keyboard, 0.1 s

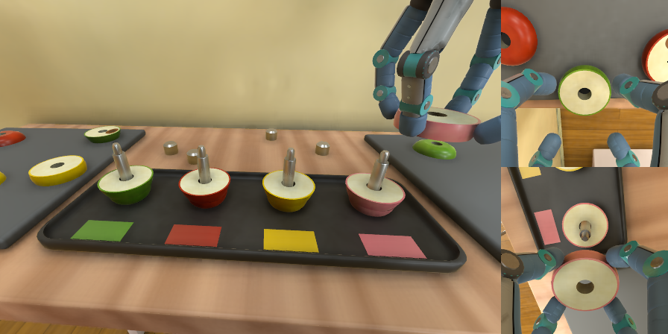R 146 49 168, 0 100 -1, 87 0 50, 50, tips 0 -31 123, 32 0 123, 0 32 124, -32 0 124. L -457 91 261, 1 100 0, 66 0 -75, 62, tips 0 38 123, 38 0 123, 0 -38 123, -38 0 123. Base. Head -2 30. Camera 154, 0 50 87, 100 0 0

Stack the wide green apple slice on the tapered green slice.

R> a3 f1 w1 x15 L> f4
